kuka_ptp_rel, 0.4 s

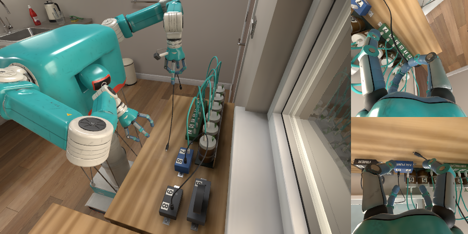R joints 78 30 -95 138 34 -100 76, 332 -82 136, 61 6 -79, 50 75 43, 72, tips 0 -43 123, 43 0 123, 0 43 123, -43 0 123. L joints 97 56 -76 112 105 -88 83, 405 160 295, 0 0 -100, -99 -13 0, 0, tips 0 6 111, 75 0 122, 0 -6 111, -76 0 122. Torso joints 471. Base. Camera 628 -539 672, -24 72 -66, 96 29 -4

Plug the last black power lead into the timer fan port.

R: PTP_REL {A1 0.05, A2 -0.03, A3 0.06, A4 0.01, A5 0.09, A6 -0.05, A7 0.00}
R: GRIP(72.5)
L: PTP_REL {A1 8.44, A2 -8.02, A3 3.07, A4 -9.86, A5 6.98, A6 -5.31, A7 5.05}
